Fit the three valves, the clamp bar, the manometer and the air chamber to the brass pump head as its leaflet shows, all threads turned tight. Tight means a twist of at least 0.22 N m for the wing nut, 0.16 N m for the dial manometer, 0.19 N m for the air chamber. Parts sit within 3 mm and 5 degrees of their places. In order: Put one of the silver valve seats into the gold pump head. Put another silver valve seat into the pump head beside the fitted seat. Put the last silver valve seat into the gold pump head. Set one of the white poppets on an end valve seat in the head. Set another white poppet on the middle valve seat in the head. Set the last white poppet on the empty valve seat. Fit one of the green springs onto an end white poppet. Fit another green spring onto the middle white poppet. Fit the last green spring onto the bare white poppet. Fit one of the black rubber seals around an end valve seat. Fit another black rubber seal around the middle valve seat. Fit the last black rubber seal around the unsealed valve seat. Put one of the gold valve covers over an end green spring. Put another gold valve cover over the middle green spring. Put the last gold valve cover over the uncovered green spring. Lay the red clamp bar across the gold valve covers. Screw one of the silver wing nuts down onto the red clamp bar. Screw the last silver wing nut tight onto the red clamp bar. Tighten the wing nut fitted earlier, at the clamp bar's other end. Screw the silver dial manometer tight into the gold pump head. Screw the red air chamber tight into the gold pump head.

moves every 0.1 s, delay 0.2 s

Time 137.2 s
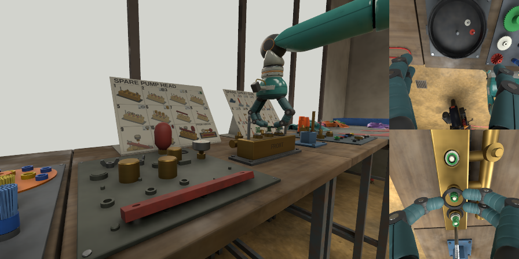C506 R554509382499600501444499583027t500476630i512520631m488521631e598448320 L352482228500600500583500556126t500575645i512426647m488426647e389428163 E466506

R500506500
R500506500
R500505500
R500505500
R500506500
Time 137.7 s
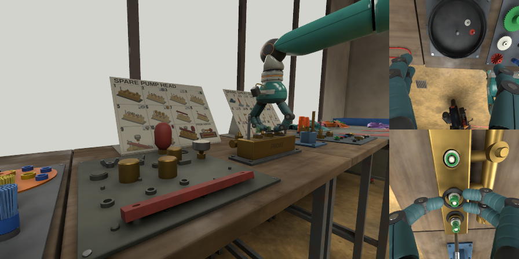C506 R554512382499600501444499583028t500476630i512520631m488521631e598448321 L352482228500600500583500556126t500575645i512426647m488426647e389428163 E466506

R500506500
R500506500
R500499500
hold
hold
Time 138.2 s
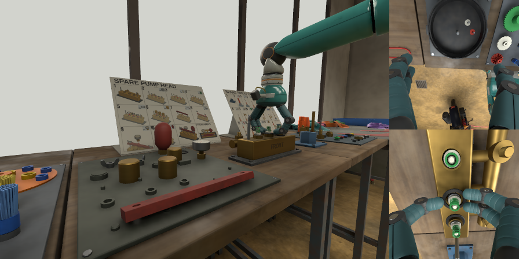C506 R554515382499600501444499583028t500476629i512521631m488521632e598448321 L352482228500600500583500556126t500575645i512426647m488426647e389428163 E466506

hold
hold
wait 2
R501501501
hold
R499501501
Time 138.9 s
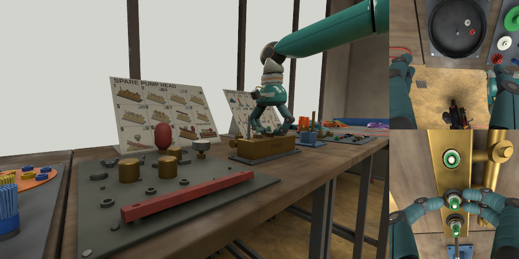C506 R554514382499600501444499583028t500476629i512520631m488521631e598448321 L352482228500600500583500556126t500575645i512426647m488426647e389428163 E466506

hold
R498501501
R498501500
R498501499
R499501498
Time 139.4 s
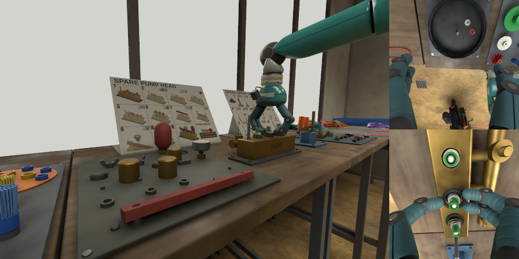C506 R554514382499600501444499583028t500476629i512520631m488521631e598449321 L352482228500600500583500556126t500575645i512426647m488426647e389428163 E466506

R501501498
hold
R502500501
R502501501
R502501502
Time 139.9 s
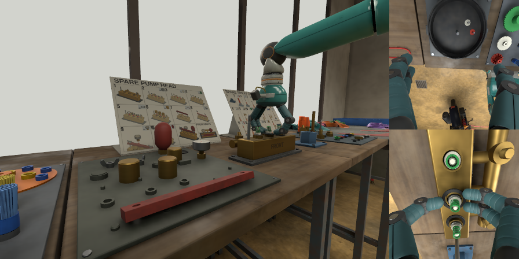C506 R554515381499600501444499583028t500476630i512520631m488521631e599448321 L352482228500600500583500556126t500575645i512426647m488426647e389428163 E466506

R501501502
R500501502
R499501502
R498501501
hold
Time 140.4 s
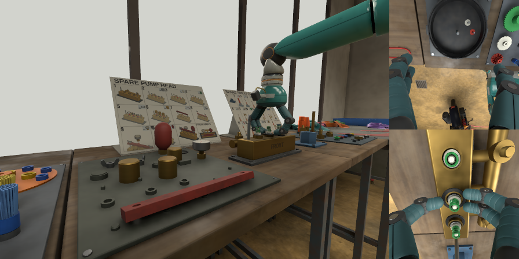C506 R554515382499600501444499583028t500475630i512520631m488521631e598449321 L352482228500600500583500556126t500575645i512426647m488426647e389428163 E466506

R500500500
hold
hold
hold
R500501500
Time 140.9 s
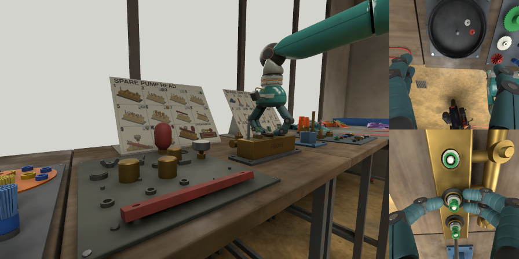C506 R554515382499600501444499583028t500475630i512520631m488520631e598449321 L352482228500600500583500556126t500575645i512426647m488426647e389428163 E466506

R500502500
R500502500
R500502500
hold
hold
hold
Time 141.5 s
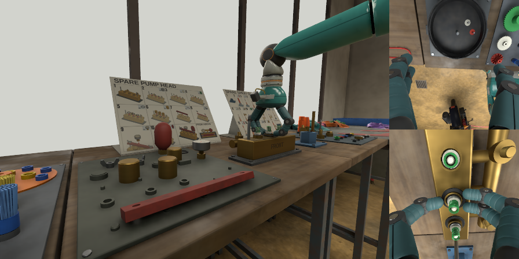C506 R554516382499600501444499583028t500475630i512520631m488520631e598449321 L352482228500600500583500556126t500575645i512426647m488426647e389428163 E466506

Rt500501500i500499500
Rt500499500i500499500
Rt500498500i500502500m500502500
Rt500497500i500503500m500503500
Rt500496500i500505500m500505500
Rt500497500i500506500m500506500
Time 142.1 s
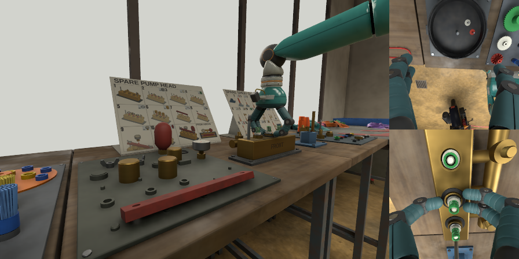C506 R554516382499600501444499583030t500474630i512521631m488521631e598449321 L352482228500600500583500556126t500575645i512426647m488426647e389428163 E466506

Rt500499500m500504500
hold
hold
Ri500500499m500500499
hold
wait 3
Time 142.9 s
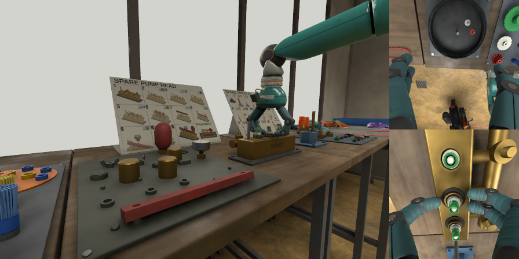C506 R554516382499600501444499583038t500472630i512527630m488527630e598449321 L352482228500600500583500556126t500575645i512426647m488426647e389428163 E466506

R500493500500499500500
R499484500500497500500
R495477500500490500500
R489475500500481499500
R479481501500474499500
R469489502499470500500t500499499i500502500m500502500
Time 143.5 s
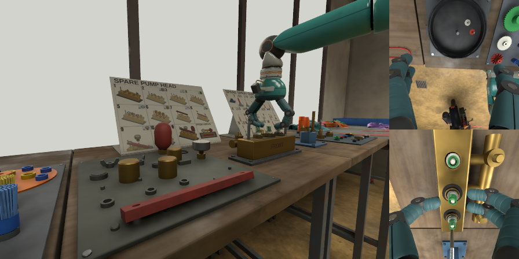C506 R552508382499600501435499576038t500472630i512527630m488527630e598448321 L352482228500600500583500556126t500575645i512426647m488426647e389428163 E466506

R462496503499464500500
R458499503500459500500
R458501502500457500500t500499500
R459502502500457500500e474514519
R460503502500456500500
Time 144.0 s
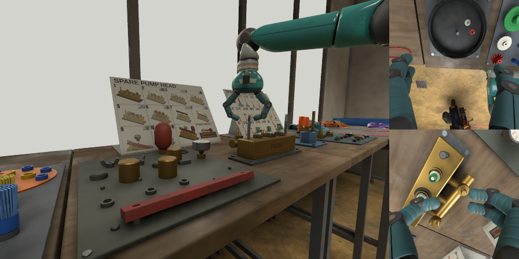C506 R534504383499600500402499521041t500471629i512528630m488528630e590456331 L352482228500600500583500556126t500575645i512426647m488426647e389428163 E466506

R461502503501456500500
R461504502500456500500
R461505502500456500500
R459506502500456500500
R457508502501457500500
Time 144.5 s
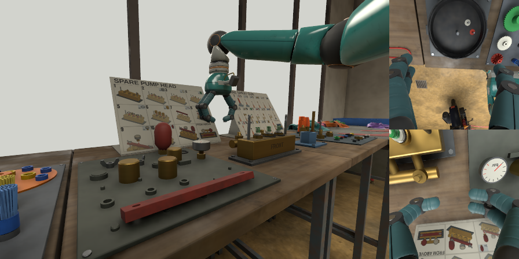C506 R513506384499600499418499443041t500470629i512529630m488528630e574464341 L352482228500600500583500556126t500575645i512426647m488426647e389428163 E466506

R457513502501459500500
R459517502500462500500e464507507
R468520502500471500500
R480522501500481500500
R491519500500491500500
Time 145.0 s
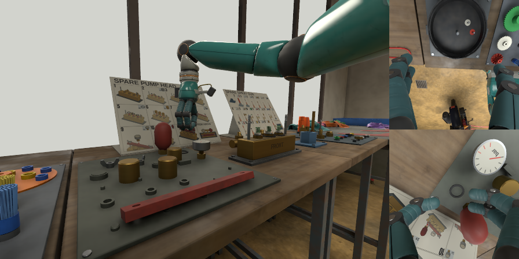C506 R491512385500600499478499402041t500470629i512529630m488528630e554469346 L352482228500600500583500556126t500575645i512426647m488426647e389428163 E466506

R498513500
R500506500501500501500
hold
hold
R500504500t500501500
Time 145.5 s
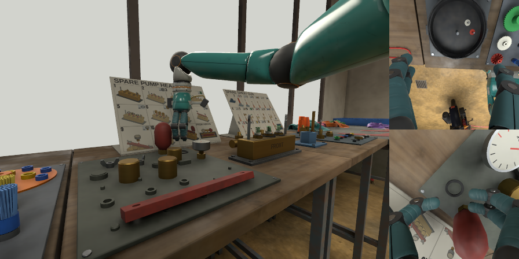C506 R487519385500600500490500400041t500470629i512529630m488528630e550473347 L352482228500600500583500556126t500575645i512426647m488426647e389428163 E466506

R500510500t500503500i500498500m500498500
R500515500t500502500
R500516500t500502500
R500516500t500504499i500497499m500497499
R500514500t500500501i500500501m500500501
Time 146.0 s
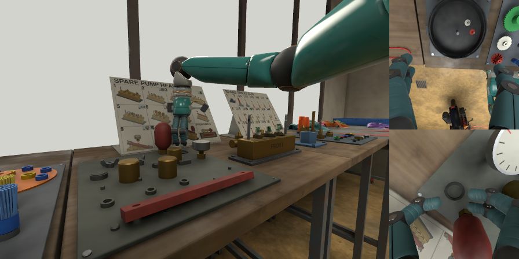C506 R487523386499600500490500401038t500472629i512528630m488527630e551475347 L352482228500600500583500556126t500575645i512426647m488426647e389428163 E466506

R500510500t500499500m500501500
R500507500i500501501m500501501
hold
hold
hold
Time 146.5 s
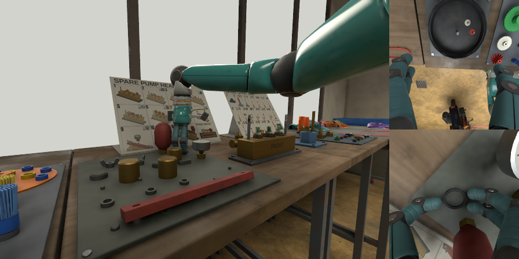C506 R487530386499600500490500401037t500472629i512527631m488527631e551478347 L352482228500600500583500556126t500575645i512426647m488426647e389428163 E466506

Rt500501500i500499500m500499500
Rt500503499i500498499m500498499
hold
Rt500502500
hold
Rt500498501i500500501m500500501
Rt500500501i500499500m500499500
Rt500501500
Rt500501500
Rt500502499i500499500m500499500
Rt500503500i500497500m500497500
Rt500501500i500499500m500499500
Rt500501500i500499500m500499500
Ri500499500m500499500
R500501500
Rt500501500
R500502500m500498500
Rt500501500i500499500
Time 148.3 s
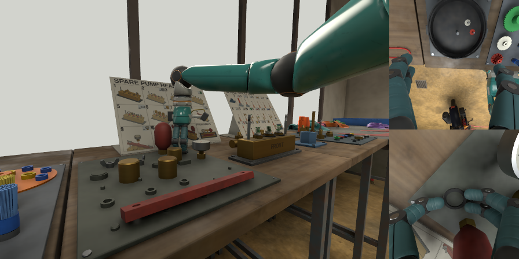C506 R487530386499600500490500401029t500477629i512522630m488523630e551478347 L352482228500600500583500556126t500575645i512426647m488426647e389428163 E466506

R500502500
Rt500502500
hold
hold
R500495500i500499500
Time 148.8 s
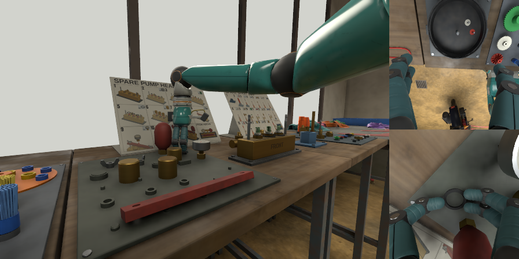C506 R487530386499600500490500401028t500477629i512522630m488522630e551478347 L352482228500600500583500556126t500575645i512426647m488426647e389428163 E466506

R500486500499501500500
R500473500500504500500
R502466500500508500500
R507461499500519500500
R514462497500530500500
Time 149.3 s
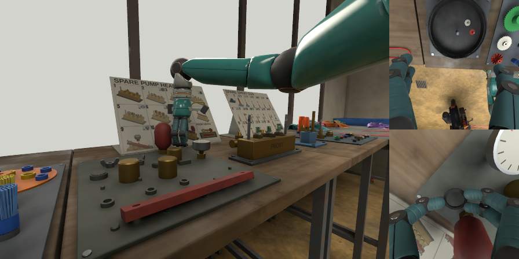C506 R487524385499600500487500401027t500478630i512522630m488522630e551476347 L352482228500600500583500556126t500575645i512426647m488426647e389428163 E466506

R522466495500537500500
R529472495500540500500
R532478494499542500500e529485494
R534484493499543500500
R534488492499543500500
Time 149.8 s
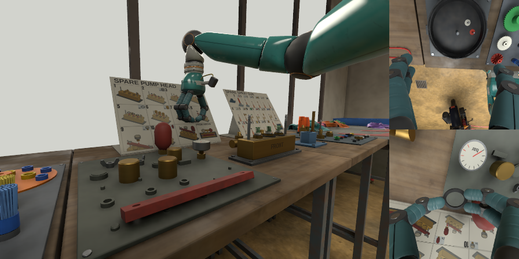C506 R496505384499600500438500422027t500478630i512522630m488522631e558468346 L352482228500600500583500556126t500575645i512426647m488426647e389428163 E466506

R534490492500542500500
R534493493500542499500
R534494493499543500500
R536496493499543500500
R538497492500543500500
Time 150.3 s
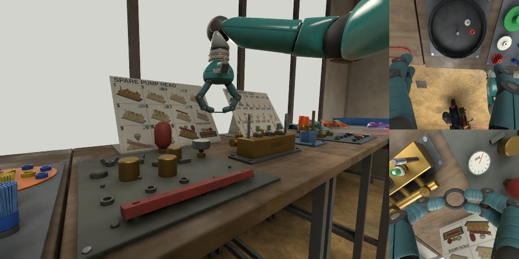C506 R514498380499600501401499489028t500478630i512522630m488522631e575461340 L352481228500600500583500556126t500575645i512426647m488426647e389428163 E466506

R539497491500542500500
R539499491500540500500
R534504493499533500500
R527511494499526500500
R517519496500518500500
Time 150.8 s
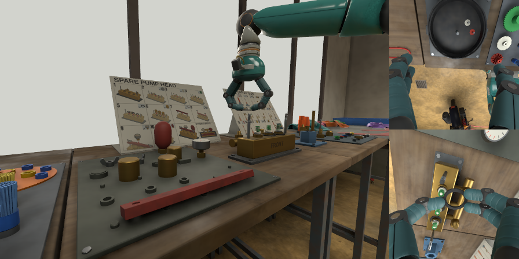C506 R534497375499600501422499562028t500478630i512522630m488522631e592453329 L352481228500600500583500556126t500575645i512426647m488426647e389428163 E466506

R508522498500511500500
R503519499500505500500
R501512500
R500506500
hold
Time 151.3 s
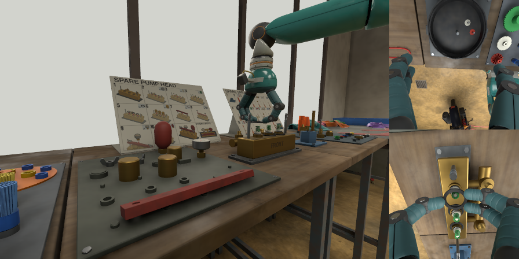C506 R543506373499600500444499583028t500478630i512522630m488522631e597448322 L352481228500600500583500556126t500575645i512426647m488426647e389428163 E466506

hold
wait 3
R500502500
R500504500
R501505500
R500505500
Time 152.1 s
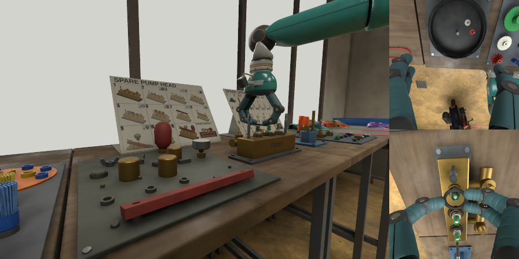C506 R543507373499600500444499583028t500478630i512522630m488522631e598448322 L352481228500600500583500556126t500575645i512426647m488426647e389428163 E466506

R500505500
R500506500
R500505500
R500505500
R500505500
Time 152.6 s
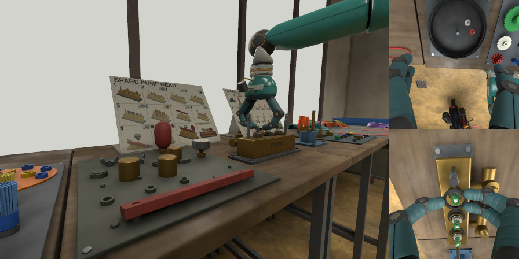C506 R543510373499600500444499583028t500478630i512522630m488522631e598448322 L352481228500600500583500556126t500575645i512426647m488426647e389428163 E466506

R500505500
R500505500
R500506500
R500506500
R500505500
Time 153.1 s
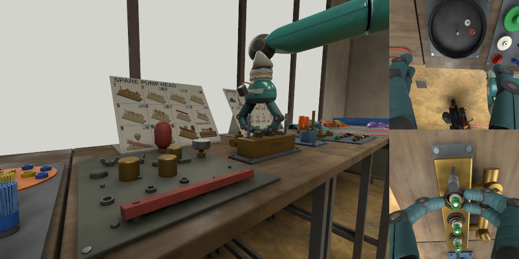C506 R543513373499600500444499583028t500478630i512522630m488522631e598449322 L352481228500600500583500556126t500575645i512426647m488426647e389428163 E466506

R500504500
hold
hold
hold
Rt500501499i500499500m500499500
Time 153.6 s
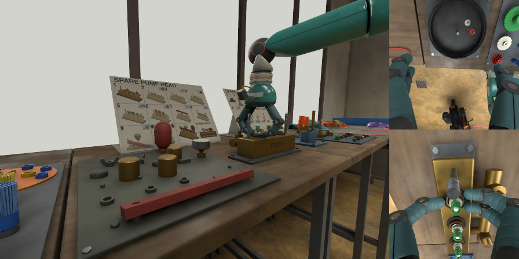C506 R543515373499600500444499583028t500478630i512522630m488522631e597449322 L352481228500600500583500556126t500575645i512426647m488426647e389428163 E466506

Rt500501500i500499500m500499500
Rt500498500i500502500m500502500
Rt500497500i500503500m500503500
Rt500495501i500505500m500505500
Rt500496500m500503500
Rm500502500
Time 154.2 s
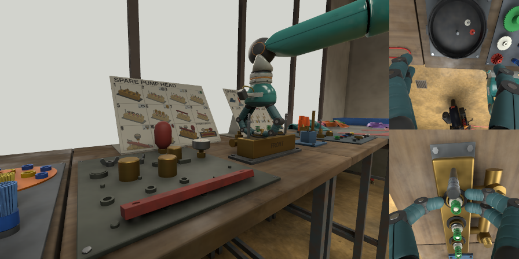C506 R543515373499600500444499583031t500476630i512524631m488524631e597449322 L352481228500600500583500556126t500575645i512426647m488426647e389428163 E466506

hold
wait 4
R500495500
R500489500
R500482500
R500479500
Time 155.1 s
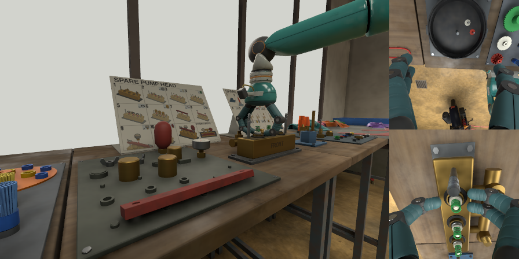C506 R543514373499600500444499583037t500472630i512527631m488527631e597449322 L352481228500600500583500556126t500575645i512426647m488426647e389428163 E466506

R500480500
R500484500
R500490500
hold
hold
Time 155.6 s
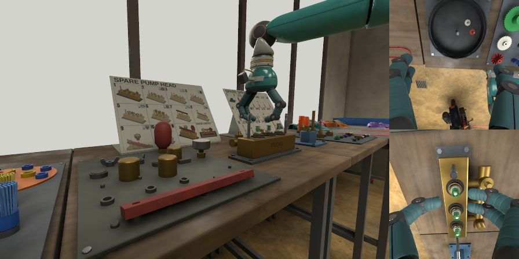C506 R543504373499600501444499583037t500472630i512527631m488527631e598448321 L352481228500600500583500556126t500575645i512426647m488426647e389428163 E466506

hold
Rt500498502i500502502m500502502
Rt500489510i500512510m500512510
Rt500474516i500529516m500529516
Rt500460514i500536514m500536514
Ri500531507m500531507
Rt500478500
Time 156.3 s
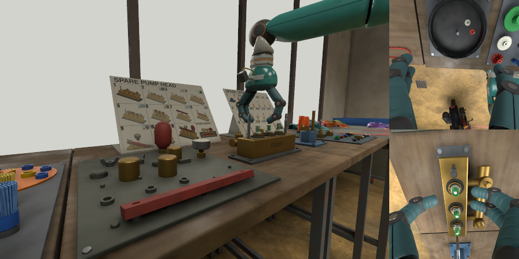C506 R543504373499600500444499583050t500467636i512534637m488533637e598448322 L352481228500600500583500556126t500575645i512426647m488426647e389428163 E466506

Rt500489498i500511499m500511499
hold
hold
hold
R499494500t500509500i500491500m500491500
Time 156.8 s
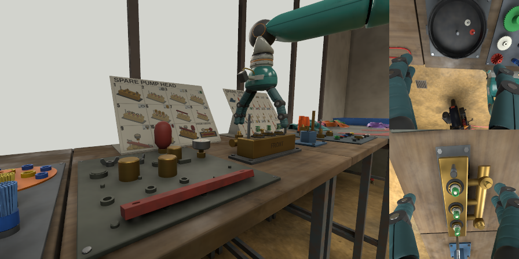C506 R543504373499600500444499583126t500425646i512573647m488573647e598448322 L352481228500600500583500556126t500575645i512426647m488426647e389428163 E466506

R497489499t500513500i500488500m500488500
R490490494i500489500m500489500
R482495488t500509499i500490499m500490499
R472498482t500507500i500489500m500489500e492505510
R463499477t500506500i500489500m500489500e488507514
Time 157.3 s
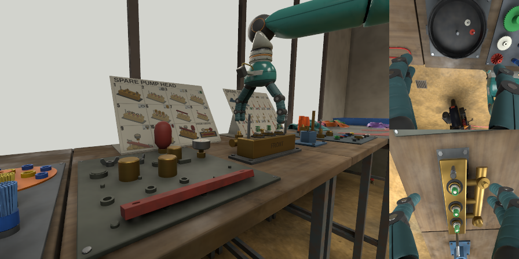C506 R541500372499600500444499583110t500436646i512563647m488563647e597448322 L352481228500600500583500556126t500575645i512426647m488426647e389428163 E466506

R454500471t500506500i500488500m500488500e482514520
R449501467t500507500i500488500m500488500e476519524
R447502466t500507500i500488500m500488500e467520527
R446502466t500508500i500488500m500488500
R446504466501500501500t500508500i500488500m500489500
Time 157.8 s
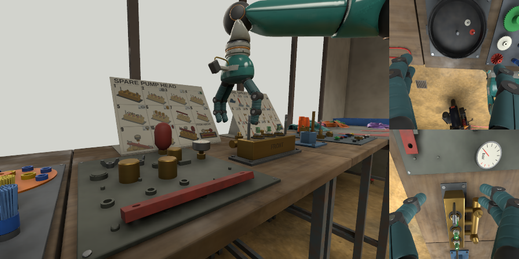C506 R520501359499600501444499583084t500446646i512547647m488547647e589455331 L352482228500600500583500556126t500575645i512426647m488426647e388428163 E466506

R447506467t500509500i500495500m500495500
R453508469t500509500i500495500m500495500
R460510474t500509500e461507512
R471513481t500502500e472498506
R482515488t500509498i500491498m500491498e484500503
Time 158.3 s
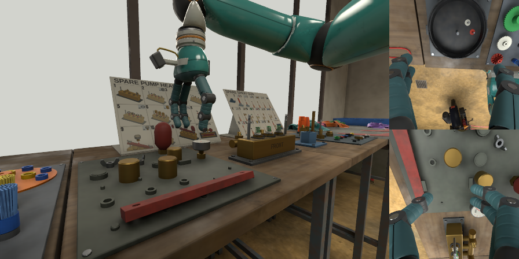C506 R492503341499600502444498583060t500458646i512534647m488534647e565465344 L352482228500600500583500556126t500575645i512426647m488426647e389428163 E466506

R492514494t500505500i500499500m500499500
R498512498t500505500m500501500
R500506500
hold
Ri500501500
